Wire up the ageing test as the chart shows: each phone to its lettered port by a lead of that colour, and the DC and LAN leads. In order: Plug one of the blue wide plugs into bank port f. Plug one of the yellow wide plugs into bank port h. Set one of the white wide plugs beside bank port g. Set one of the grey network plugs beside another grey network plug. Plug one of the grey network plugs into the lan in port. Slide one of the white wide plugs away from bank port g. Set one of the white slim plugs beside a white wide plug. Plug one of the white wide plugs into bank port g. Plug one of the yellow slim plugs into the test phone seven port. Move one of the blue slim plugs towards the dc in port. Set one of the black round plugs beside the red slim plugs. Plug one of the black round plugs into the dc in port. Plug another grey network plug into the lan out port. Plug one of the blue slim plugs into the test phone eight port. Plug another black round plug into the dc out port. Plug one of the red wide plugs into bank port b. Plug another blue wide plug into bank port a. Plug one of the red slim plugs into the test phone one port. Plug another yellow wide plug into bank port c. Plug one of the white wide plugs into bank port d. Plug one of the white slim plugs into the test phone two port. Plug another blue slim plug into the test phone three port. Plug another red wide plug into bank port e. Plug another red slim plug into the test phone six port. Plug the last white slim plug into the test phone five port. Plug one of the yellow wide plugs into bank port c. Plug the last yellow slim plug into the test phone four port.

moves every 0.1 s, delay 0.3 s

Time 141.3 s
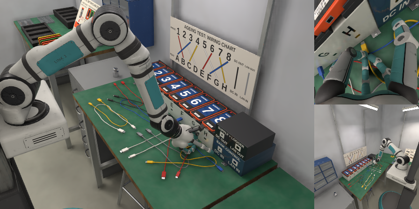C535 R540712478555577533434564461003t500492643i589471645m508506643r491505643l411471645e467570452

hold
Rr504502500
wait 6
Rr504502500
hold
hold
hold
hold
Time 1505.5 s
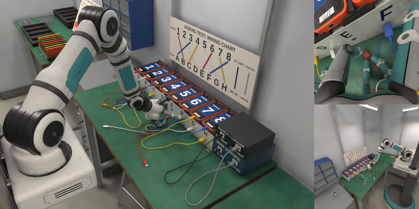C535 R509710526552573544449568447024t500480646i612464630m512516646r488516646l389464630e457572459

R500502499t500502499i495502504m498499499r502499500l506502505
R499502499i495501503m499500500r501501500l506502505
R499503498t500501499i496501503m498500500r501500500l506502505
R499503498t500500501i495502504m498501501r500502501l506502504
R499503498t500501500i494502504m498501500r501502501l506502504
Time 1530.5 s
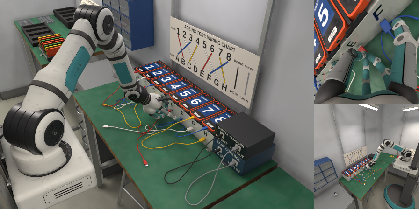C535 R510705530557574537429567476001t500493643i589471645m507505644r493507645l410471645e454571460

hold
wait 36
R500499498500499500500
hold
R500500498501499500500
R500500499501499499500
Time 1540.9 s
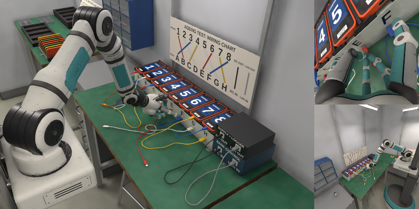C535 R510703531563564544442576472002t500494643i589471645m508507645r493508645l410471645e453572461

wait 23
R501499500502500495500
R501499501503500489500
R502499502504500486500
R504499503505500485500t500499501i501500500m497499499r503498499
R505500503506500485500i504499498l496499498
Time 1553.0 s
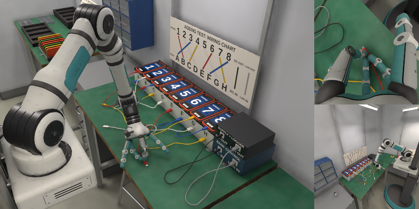C535 R487712458526577441470564570006t500489643i597468642m507508643r491508643l405469643e454570459

Rl501501500
Ri499500500m499501501r502502501l501501500
Ri497501501l503501501
Rl504501502
Rt500501500i497501502m499501500r502501500l503501501
Ri498501501
Ri498501501
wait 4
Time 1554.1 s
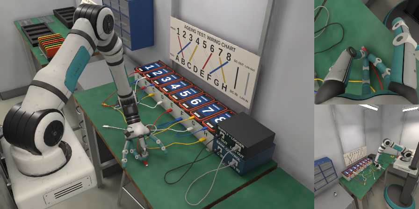C535 R487712458526577441469564570004t500490643i589471645m507507643r492507643l411471645e454570459

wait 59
Rt500499501m499502501r501502501l499500500
Rt500501499i501500499m498501500r502501500
R500501499t500502499m498500500
Rr503500500
Ri500500501
Ri499500501
hold
Ri499500500m497501500l501500500
hold
Rt500501500
hold
hold
Rm497500500r503501500
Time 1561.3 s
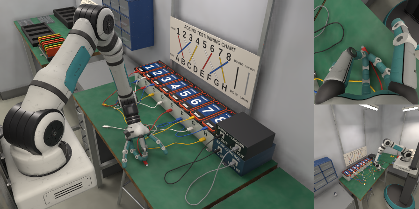C535 R487712459526577441469564570002t500492643i589471645m507506644r492506643l411471645e454570459

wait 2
Rt500501500r503500500
Rm497500499
Rt500502499
Rt500502499
Rr503500499
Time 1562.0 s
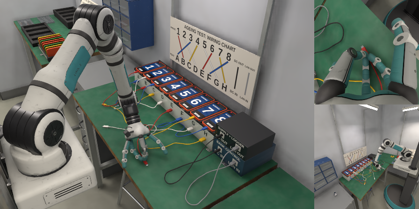C535 R487712459526577441469564570001t500492643i589471645m507505644r493506644l411471645e454570459

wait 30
Rt500501500m497501500r503501500
Ri501500500m497500500l499500500
Rt500502499m496500499r503500499
Rr504500499
Ri499500500m496499499
Rl501500500
hold
Rt500502499
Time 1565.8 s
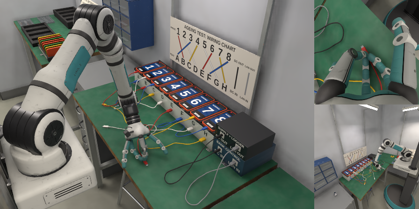C535 R487712459526577441469564570000t500493644i590471645m507505644r493505644l410471645e454570459

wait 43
R500499498
R500497498
R500494498
R500492499r504499499
R499490499t500502499
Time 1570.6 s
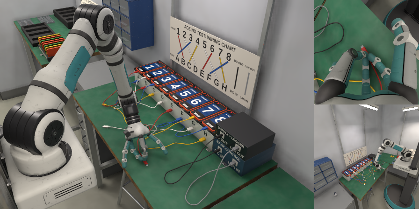C535 R487712459526577441469564570000t500493644i589471645m507505645r493505644l411471645e454570459

R499488498
R500487498
R500489499t500503499
hold
R499498499
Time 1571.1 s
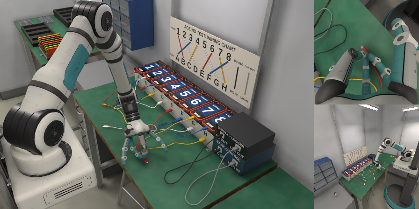C535 R487708458526577441469564570001t500493644i589471645m507505645r493506645l411471645e454567457

Rr504498498
R500499499m495498498
hold
hold
hold
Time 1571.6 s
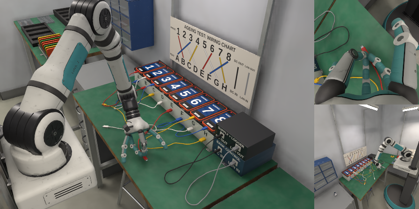C535 R486705459526577441469564570000t500494644i589471645m507505645r493506645l411471645e453565456

R502497500500499500500
R505493501500497500500
R509489503500494500500
R512485504500492500500
R515482507500490500500
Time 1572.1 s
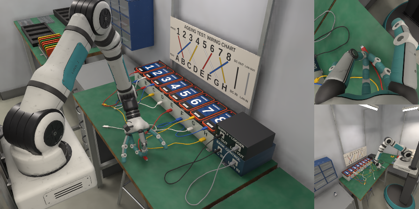C535 R487705459526576441469564570000t500494644i589471645m507506645r493506645l411471645e453564456

R518481509500488500500
R520480512500487500500
R520479514500486500500
R520480517500483499500
R518481520500479499500
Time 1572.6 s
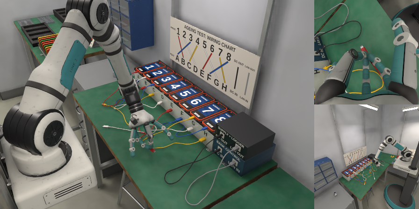C535 R493698462534577445460564565000t500494644i589471645m507505645r493506645l411471645e452559452

R515483523500476499500t500501500i498501501m497500499r503500499l502501501
R514484525500473499500t500499501i504499498m498501500r502501500l496499498
R513486527500472499500i508498496l492498496
R513486527500471499500t500499500i510497495l490497495
R511490527500470499500t500497502i520493487m499502501r501501501l482494488
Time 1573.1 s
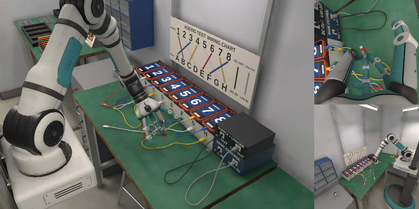C535 R505687473552576461439565546000t500494644i589471645m507506645r493506645l412471645e450553447

R509494528500470499500i515495489r502501501l484494489
R506498529501469499500i511496491l487495490
R506500529501469499500
R506503526501471499500i505498495
R507505524501474499500i504499496l498500498
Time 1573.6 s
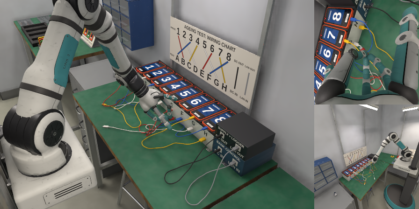C535 R512682490565575493425566507004t500490646i608465634m507508647r493508647l393465634e448549443

R507506521501478500500
R508506518501482500500i503499498
R506505512501487500500
R504503506501492500500i503499497r501499499l497499497
R502500503
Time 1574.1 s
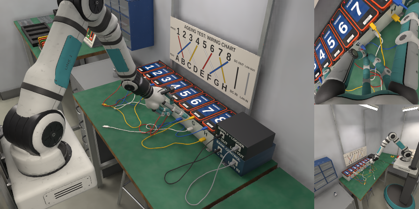C535 R516684506561574526432567469005t500490647i609464632m507508647r493509647l389464631e452550442

hold
Rl498499498
hold
hold
R500499499500501501500
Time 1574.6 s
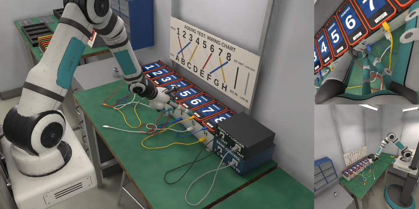C535 R518686510557574535437567461005t500490647i612463629m507508647r493508647l388464630e455552443

R500499499501502502500
R501499499501503503500
R502499499502504504500
R503499499502506505500
R503500500502506506500
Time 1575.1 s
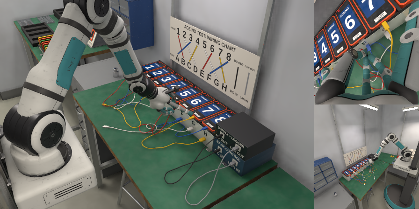C535 R518686510556575534435566463005t500490647i612463629m507508647r493508647l387463629e455552443

R503499500502506506500
R502499500503506506500
R502499500503506505500
R502499500502506505500
R503499500502506506500
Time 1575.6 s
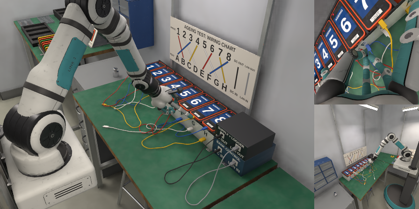C535 R519686511552579531425560472005t500490647i612463629m507508647r493508647l387463629e456552442

R503499499502506506500
R503499499502506505500
R502499500502505505500
R501499500502504504500
R501498500
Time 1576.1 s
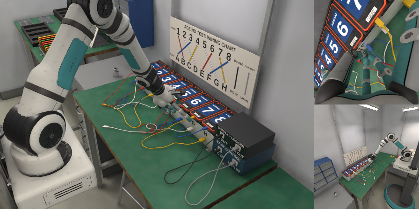C535 R521686511547583529417553484005t500490647i612463629m507508647r493508647l387463629e458552442

R501499499500501501500
hold
hold
hold
hold
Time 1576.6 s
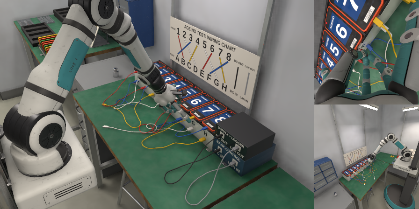C535 R521686512544585528413549489005t500490647i612463629m507508647r493508647l387463629e459552441

hold
R501499498
R502499498
R503500499
R503500499
R503500499
R502500499
hold
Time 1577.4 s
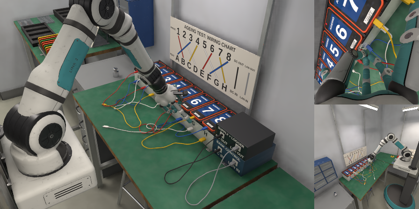C535 R522686512544585528413549489005t500490647i612463629m507508647r493508647l387463629e459553442

R501499498
hold
hold
hold
hold
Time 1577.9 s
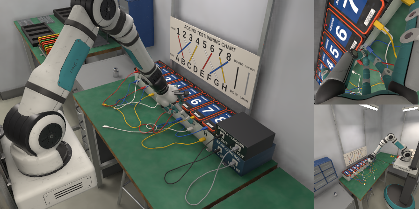C535 R523687512544585528413549489005t500490647i612463629m507508647r493508647l387463629e460553442

R499500500
R500501501
R500502502
R500502502
R500502501
R500502501
hold
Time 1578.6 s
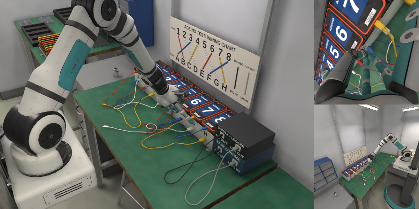C535 R524688512544585528413549489005t500490647i612463629m507508647r493508647l387463629e460554442

R500500500
hold
hold
R500499499
hold
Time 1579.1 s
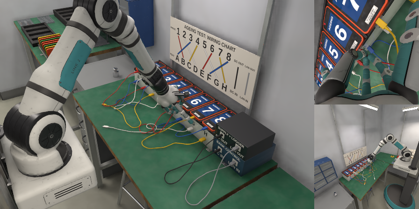C535 R524689514544585528413549489005t500490647i612463629m507508647r493509647l387463629e461555444

hold
R500499499
hold
hold
hold
